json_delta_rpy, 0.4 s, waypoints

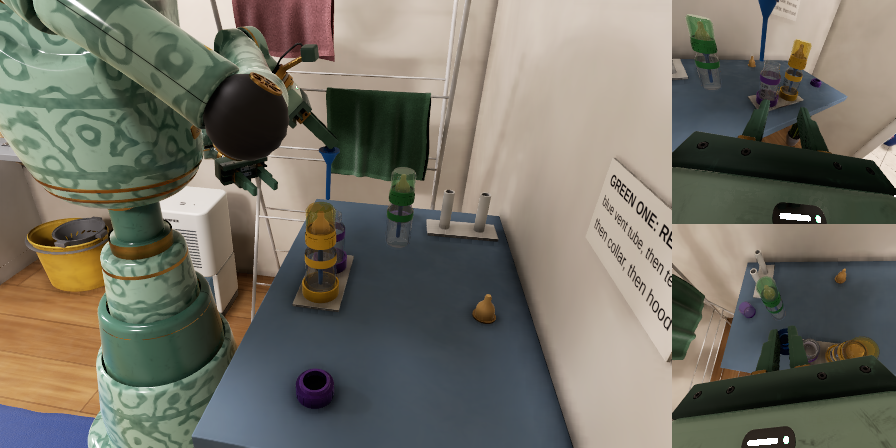R 396 -49 257, 70 3 -71, 6 -100 1, 13. L 260 44 123, 56 -81 -16, -82 -57 0, 40. Base. Camera 347 -817 502, 7 87 -48, 100 -8 2

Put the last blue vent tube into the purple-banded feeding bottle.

{"right": {"position": {"x": 1.9, "y": -38.1, "z": -16.4}, "grip": 0.08}, "left": {"position": {"x": -0.2, "y": -0.4, "z": 0.1}}, "base": {"forward": 0.0, "left": 0.1, "turn_left": 0.0}}
